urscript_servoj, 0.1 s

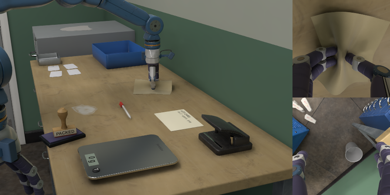R joints 121 0 67 0 -53 -90, 659 -225 92, 0 0 -100, 0 100 0, 126, tips 0 -75 146, 12 74 147, -12 74 147. L joints 106 53 39 -14 -60 68, 488 694 14, 0 1 -100, 39 -92 -1, 14, tips 0 16 141, 12 -16 143, -12 -16 143. Torso joints 748. Camera 1105 -581 460, -43 84 -33, 89 45 -3
servoj([2.1085, 0.0002, 1.1624, -0.0001, -0.9308, -1.5709]) # right
rq_move(0) # right
set_thumb([0.000, -0.075, 0.146]) # right
set_index([0.012, 0.074, 0.147]) # right
set_middle([-0.012, 0.074, 0.147]) # right
servoj([1.8453, 0.9212, 0.6842, -0.2393, -1.0536, 1.1859]) # left
rq_move(226) # left
set_thumb([0.000, 0.016, 0.141]) # left
set_index([0.012, -0.016, 0.143]) # left
set_middle([-0.012, -0.016, 0.143]) # left
set_torso([0.748])

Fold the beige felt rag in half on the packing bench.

servoj([2.1053, -0.0014, 1.1563, 0.0000, -0.9344, -1.5696]) # right
servoj([1.8162, 0.9127, 0.6613, -0.2154, -1.0620, 1.1731]) # left
rq_move(252) # left
set_thumb([0.000, 0.009, 0.140]) # left
set_index([0.012, -0.009, 0.142]) # left
set_middle([-0.012, -0.009, 0.142]) # left
